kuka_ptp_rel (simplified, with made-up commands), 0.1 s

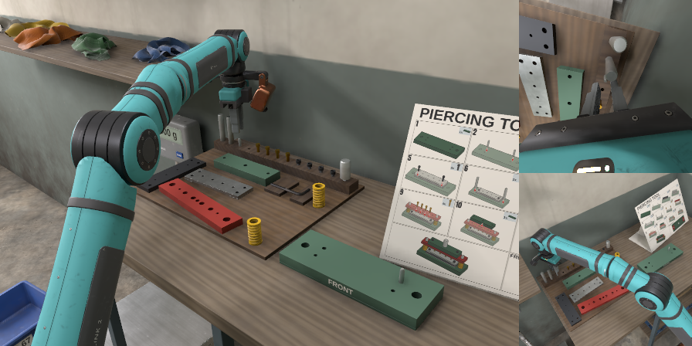R joints -6 36 53 0 90 90, 996 102 90, 0 0 -100, 99 11 0, 20. Base. Camera -111 -486 572, 81 39 -45, 40 -91 -6

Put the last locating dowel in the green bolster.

PTP_REL {A1 0.02, A2 -0.02, A3 0.33, A4 0.00, A5 -0.30, A6 -0.02}
